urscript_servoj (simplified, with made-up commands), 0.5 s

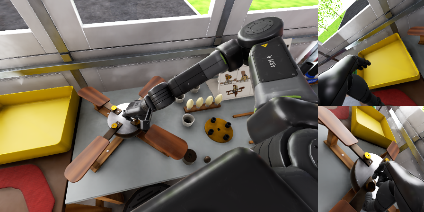R joints 95 45 -123 124 -140 39 -120, 382 -100 113, 0 0 -100, 72 69 -1, 22, tips 16 21 107, 17 72 108, 7 44 74, -10 40 66, -22 39 60. L joints 121 77 -109 116 77 -68 42, 446 351 324, 0 0 -100, -100 0 0, 96, tips 15 12 123, 21 -106 124, 4 -106 125, -13 -107 122, -28 -104 102. Torso joints 357. Base. Head -28 52. Camera 61 -34 641, 54 -29 -79, -47 -88 0
right: servoj([1.6621, 0.7924, -2.1490, 2.1600, -2.4455, 0.6723, -2.0868])
right: rq_move(197)
right: set_thumb([0.016, 0.021, 0.107])
right: set_index([0.017, 0.072, 0.108])
right: set_middle([0.007, 0.044, 0.074])
right: set_ring([-0.010, 0.040, 0.066])
right: set_little([-0.022, 0.039, 0.060])
left: servoj([2.1121, 1.3419, -1.9009, 2.0251, 1.3462, -1.1929, 0.7318])
left: rq_move(0)
left: set_thumb([0.015, 0.012, 0.123])
left: set_index([0.021, -0.106, 0.124])
left: set_middle([0.004, -0.106, 0.125])
left: set_ring([-0.013, -0.107, 0.122])
left: set_little([-0.028, -0.104, 0.102])
set_torso([0.357])
set_base([0.000, 0.000, 0.0000])
set_head([-0.4881, 0.9088])

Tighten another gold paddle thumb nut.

right: servoj([1.6474, 0.7960, -2.1472, 2.1544, -2.4636, 0.6694, -2.0813])
right: rq_move(215)
right: set_thumb([0.017, 0.026, 0.107])
right: set_index([0.018, 0.067, 0.108])
set_base([0.000, 0.000, -0.0002])
set_head([-0.4863, 0.9071])
